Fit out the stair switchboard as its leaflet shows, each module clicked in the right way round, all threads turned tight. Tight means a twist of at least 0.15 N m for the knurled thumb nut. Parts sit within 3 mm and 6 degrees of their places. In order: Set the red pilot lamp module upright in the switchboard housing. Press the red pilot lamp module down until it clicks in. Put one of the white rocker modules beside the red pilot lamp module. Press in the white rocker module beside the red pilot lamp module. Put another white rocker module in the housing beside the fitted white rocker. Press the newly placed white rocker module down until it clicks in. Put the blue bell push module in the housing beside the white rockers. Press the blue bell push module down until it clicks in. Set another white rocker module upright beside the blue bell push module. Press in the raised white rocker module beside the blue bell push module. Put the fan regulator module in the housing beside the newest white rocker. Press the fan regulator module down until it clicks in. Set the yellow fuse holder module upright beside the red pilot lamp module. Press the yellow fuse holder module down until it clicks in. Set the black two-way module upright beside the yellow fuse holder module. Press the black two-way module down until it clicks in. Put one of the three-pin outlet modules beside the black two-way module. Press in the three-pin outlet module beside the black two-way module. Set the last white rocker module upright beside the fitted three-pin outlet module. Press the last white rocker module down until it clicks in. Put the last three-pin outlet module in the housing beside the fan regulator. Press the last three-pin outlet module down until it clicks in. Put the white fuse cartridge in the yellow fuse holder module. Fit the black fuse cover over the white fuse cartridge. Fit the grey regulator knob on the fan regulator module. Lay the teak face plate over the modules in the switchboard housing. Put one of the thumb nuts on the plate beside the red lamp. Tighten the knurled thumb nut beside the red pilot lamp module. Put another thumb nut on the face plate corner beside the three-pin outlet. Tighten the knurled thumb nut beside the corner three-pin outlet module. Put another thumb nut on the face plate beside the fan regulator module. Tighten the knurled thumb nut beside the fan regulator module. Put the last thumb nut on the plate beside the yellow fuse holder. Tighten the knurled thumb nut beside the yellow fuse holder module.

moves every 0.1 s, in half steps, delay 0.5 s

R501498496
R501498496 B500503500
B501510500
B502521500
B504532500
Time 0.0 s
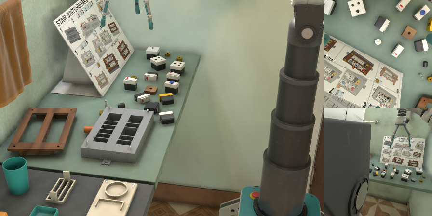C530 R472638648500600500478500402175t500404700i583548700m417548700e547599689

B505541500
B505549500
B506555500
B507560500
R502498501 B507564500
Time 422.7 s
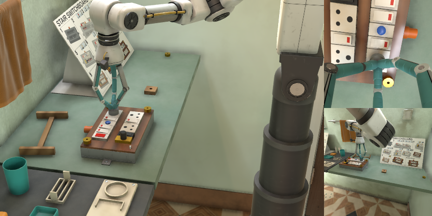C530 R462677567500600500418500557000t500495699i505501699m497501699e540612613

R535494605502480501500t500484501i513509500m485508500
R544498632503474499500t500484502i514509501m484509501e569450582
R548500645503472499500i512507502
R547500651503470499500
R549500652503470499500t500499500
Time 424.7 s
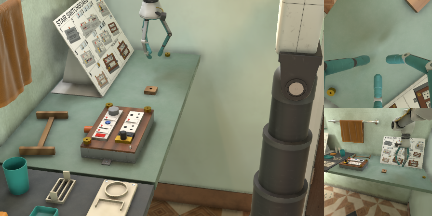C530 R492674663502600505400502496032t500477700i520511700m481511700e579579646

R523496558504488500500
hold
R505496504
hold
R501496496500500500500
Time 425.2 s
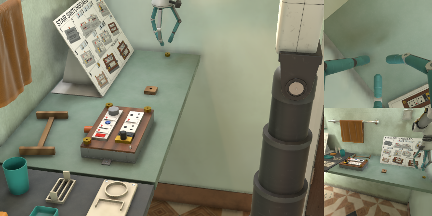C530 R502675695502600506403504474032t500477700i520511700m481511700e578576647

hold
hold
hold
hold
hold
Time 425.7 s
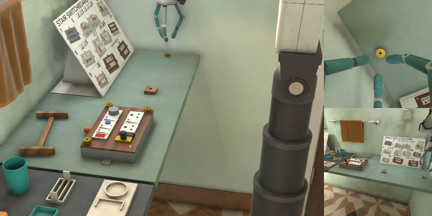C530 R505675703502600507405504469032t500477700i520511700m481511700e577576647

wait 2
R501512496
R501530496
R502544494
R503548497
R503548497
R503548497
R504546495
R502544494501500503500
R504528495
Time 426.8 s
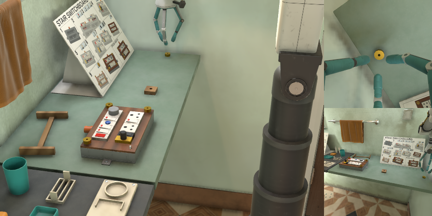C530 R504679703502600507405504469032t500477700i520511700m481511700e575579646

R501514496
R503500497
Rt500504500i497499500m503499500
Rt500506500i495498500m504497500
Rt500506500m504497500
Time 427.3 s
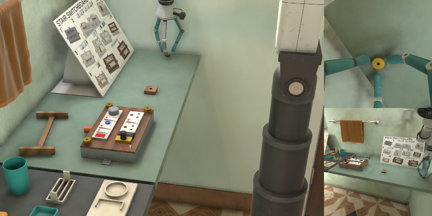C530 R505690703502600507405504469032t500477700i520511700m481511700e572585643

Rt500502500i499499500m501499500
Rt500506498i493496498m507496498
Rt500512495i485491494m515492494
Rt500511496i487493495m513493495
Rt500511497i486492495m514492495
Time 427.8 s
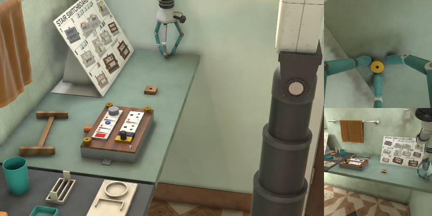C530 R504693703501600507405503469028t500480700i518511700m482511700e571586643

Rt500511497i485491494m515490494
Ri484490494m516490494
hold
Rt500512496
hold
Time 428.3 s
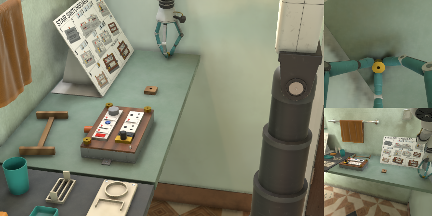C530 R505693703501600507405503469017t500486698i513508699m487508699e571586643

R503478497
R501448496
R502414494500498500500i483491493m516489493
R499394485500492500500
R496402455499478497500m517489493
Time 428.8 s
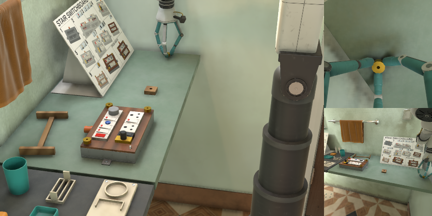C530 R505693703501600507405503469017t500486699i513508699m487508699e571586643

R489432412497454497500t500513496i482489493m518489493e539452517
R484462374495434496500t500514495i482489492m519489492
R482482352495422496500i481489492m520489492
R480492345493416495500t500515495
R481496343493416495500i480488492m521488492
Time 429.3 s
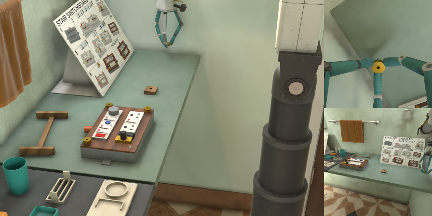C530 R504679702501600507406504467017t500486699i513508699m486507699e576580646

R480498345493416495500m521487491
R480498345495416496500
R480498345495414496500t500514495m520488492
R478498344494416498500i481489492m519488492
R478498344494416498500
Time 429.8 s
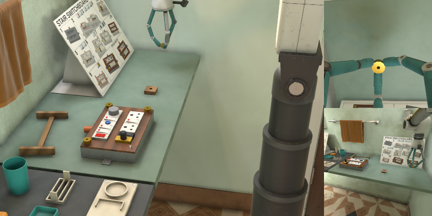C530 R500672674501600505435505424017t500486698i513508699m487508699e585571649

R480498345494416498500
R481498343494416498500
R480496345494416500500e453540482
R480496345494416500500e447542477
R478496346494416500500e440546473
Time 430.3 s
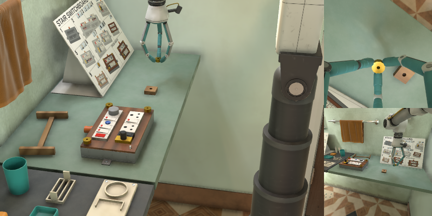C530 R495673641501600503493503400017t500486698i513508699m487508699e583574648

R478498344496416500500e434550466
R478498344495416502500
R480498345495416502500
R480498345495416502500
R480498345495416502500
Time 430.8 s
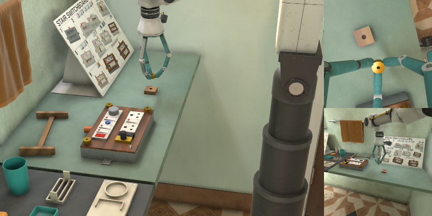C530 R490673608501600500553499415017t500486698i513508699m486507699e574583644

R480498345496416505500i481488492m520489492
R480498345496416505500
R480496345496416505500
R480498345494416504500
R479498347496416505500
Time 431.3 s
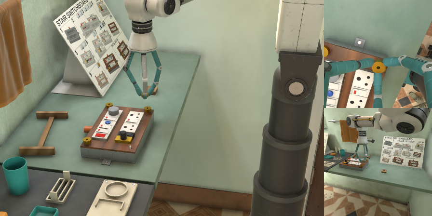C530 R485673574501600497593498464017t500486698i513508699m486507699e557595635

R482504362496424505500
R486514390496440505500
R494518427497460503500
R497512463
hold
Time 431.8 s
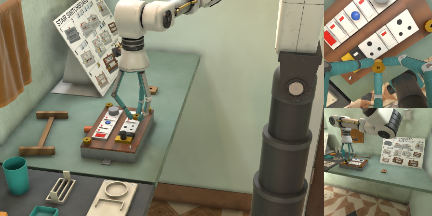C530 R480673541501600494596500526017t500486698i513508699m487508699e537602619

R501500496
hold
hold
hold
hold
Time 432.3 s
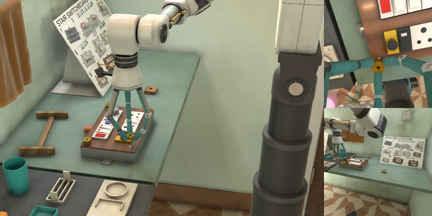C530 R478676522501600493581503558017t500486698i513508699m487508699e524605606

hold
R503500499t500513496i480489492m519487492
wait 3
R499510497t500513496i482490492m519490492
R498520499t500512496i483490493
R498524499
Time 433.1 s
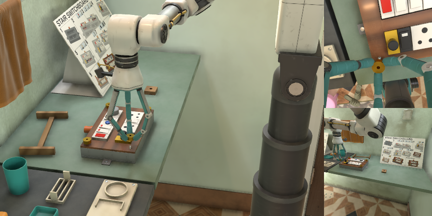C530 R478676522501600493581503558017t500486699i513508699m487508699e524605606

R499520497
R501516498
R501514496
hold
R501504498
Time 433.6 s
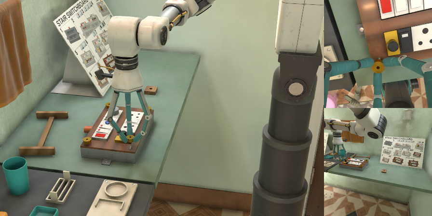C530 R478677522501600493581503558017t500486699i512508699m486507699e525605605

Rt500513496i482489492m519489492
hold
hold
R501498498501546498500i481489492m520488491
R501498498500594494500
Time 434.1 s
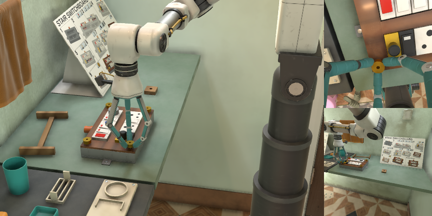C530 R477682522501600493581503558017t500486699i513508699m487507699e525606605

R501498498501630492500e535550477
R501498498502640490500
R501498498502642490500
R501498498502642490500
R501498498502642490500
